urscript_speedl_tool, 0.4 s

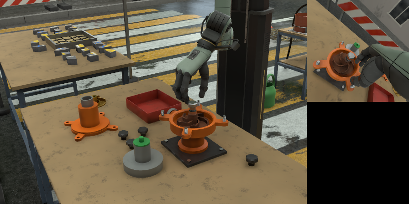R 114 482 1110, 0 100 0, -85 0 -52, 50, tips 20 21 149, 31 91 150, 8 90 149, -13 48 80. Base. Camera 1440, -2 41 91, 100 5 0

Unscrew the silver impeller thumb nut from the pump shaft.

speedl(in_tool([0.043, 0.042, -0.007, 0.00, 0.00, 0.00]), a=5)
rq_move(143)
set_thumb([0.000, 0.000, 0.000])
set_index([0.000, 0.000, 0.000])
set_middle([0.000, 0.000, 0.000])
set_ring([0.000, 0.000, 0.000])
set_base([0.000, 0.000, 0.002])
